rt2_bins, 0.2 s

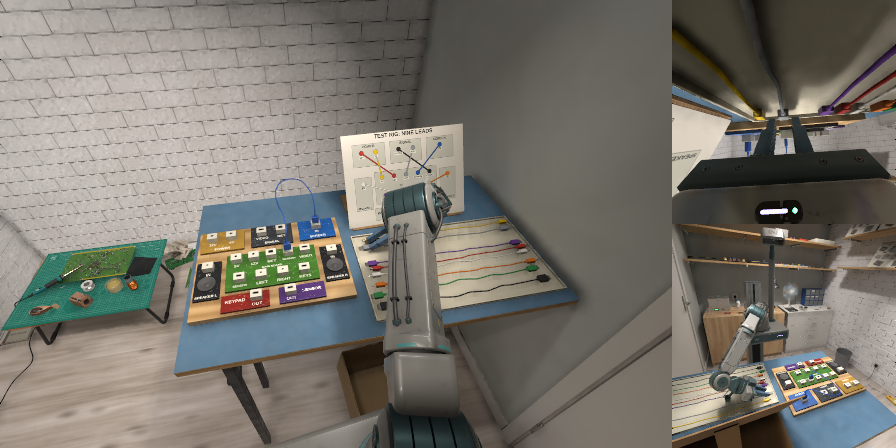R 634 -171 832, 7 81 -58, -100 9 0, 22. Base. Head -16 43. Camera 3 127 1548, 70 -20 -68, -28 -96 0

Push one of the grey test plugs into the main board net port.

0 128 131 126 128 128 128 204 128 128 128 128 128
